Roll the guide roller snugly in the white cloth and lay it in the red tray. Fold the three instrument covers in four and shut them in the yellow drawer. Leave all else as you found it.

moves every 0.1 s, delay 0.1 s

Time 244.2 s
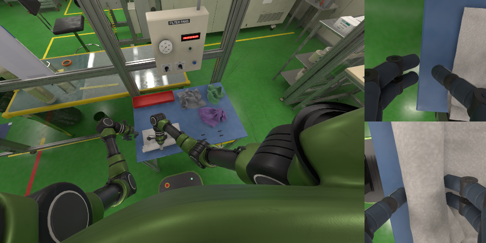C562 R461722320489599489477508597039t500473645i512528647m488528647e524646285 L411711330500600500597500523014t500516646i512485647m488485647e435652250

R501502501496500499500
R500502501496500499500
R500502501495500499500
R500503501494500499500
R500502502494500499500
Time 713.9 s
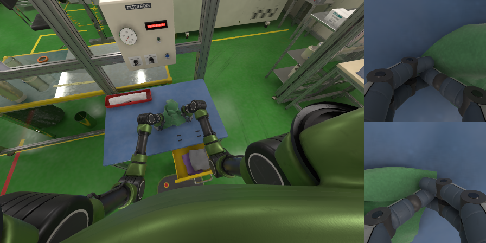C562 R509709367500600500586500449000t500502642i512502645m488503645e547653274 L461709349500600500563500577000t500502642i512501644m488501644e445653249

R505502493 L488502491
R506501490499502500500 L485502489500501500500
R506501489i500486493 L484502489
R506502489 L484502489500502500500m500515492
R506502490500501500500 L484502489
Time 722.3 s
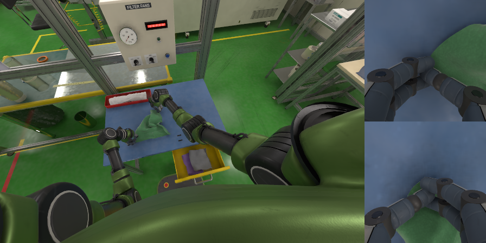C562 R451708386500600501591500459000t500502641i512503645m488504645e516630310 L415709321500600500572500569000t500502642i512502644m488502644e444654233

R501502499i500484492
R501502499
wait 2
R501502500
R504502503
R507502507
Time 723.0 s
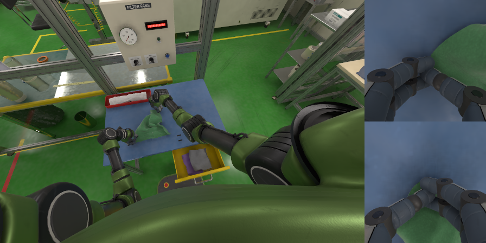C562 R451709387500600501591500459000t500503642i512503645m488504645e515630311 L415709322500600500572500569000t500502642i512502644m488502644e444654233

R511501510
R512501511
R513501511499500500500
R512501512
R512501511
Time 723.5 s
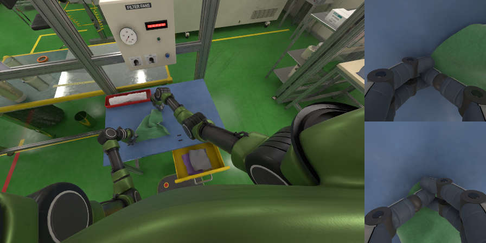C562 R455709391500600500591500459000t500503642i512503645m488503645e516627314 L415709322500600500572500569000t500502642i512502644m488502644e444654233

R512502512
R513501512
R513501512
R513501511
R512501511
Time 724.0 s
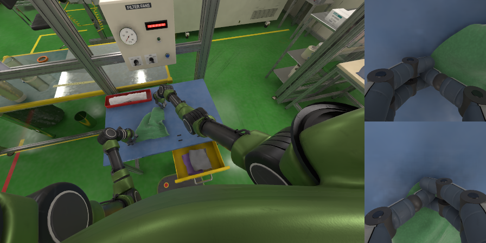C562 R460709396500600500591500459000t500503642i512502645m488503645e517624319 L415709322500600500572500569000t500502642i512502644m488502644e444654233

R512502511
R512501511
hold
hold
hold
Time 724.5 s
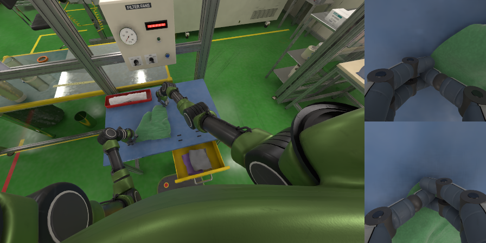C562 R463709400500600500591500459000t500503642i512502645m488503645e517620322 L415709322500600500572500569000t500502642i512502644m488502644e444654233

hold
hold
hold
hold
hold
R502501499
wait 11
L500498500
L500491500t500487492i500509495m500509495
L499484502t500506500i500489501m500489501
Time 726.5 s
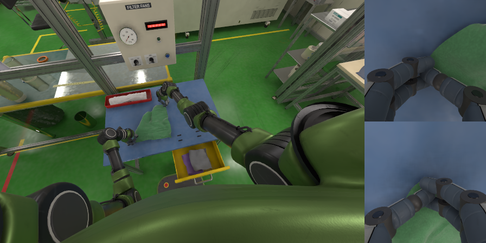C562 R463709401500600500591500459000t500503642i512502645m488503645e517620323 L415709322500600500572500569000t500502642i512502644m488502644e444654233

L499477507500502500500t500526503i500469502m500475502
L499474513500505500500t500532503i500472502m500469502
L499474523500510500500t500529503i500471502m500472502
L498475531500515500500i500484500m500481500
L498477539500518500500
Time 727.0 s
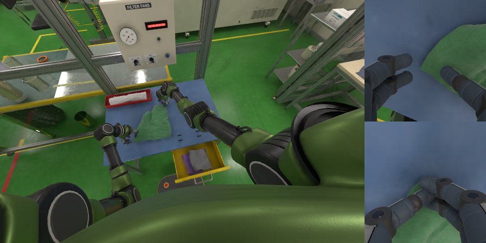C562 R463709401500600500591500459000t500503642i512502645m488503645e518620322 L415699327500600500577500564045t500533646i512471647m488471647e440654241

L498478544500519500500t500502500
L499480547500520500500
L501482548500520500500
L503486548500520500500
L506490549500519500500
